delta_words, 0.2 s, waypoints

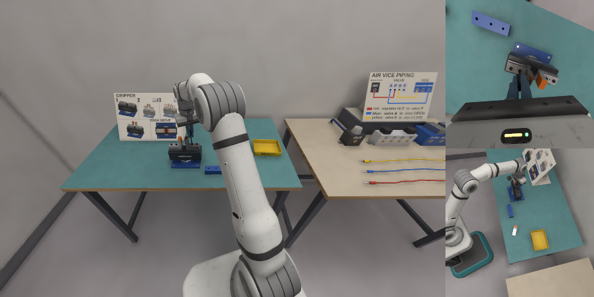R -162 484 654, -1 100 1, -91 0 -40, 4. Base. Head -17 41. Camera 669, 0 66 75, 100 0 0

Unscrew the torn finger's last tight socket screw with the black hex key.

R right 1 down 1 ccw 27 tipright 1 close 4 B500500500 E500500
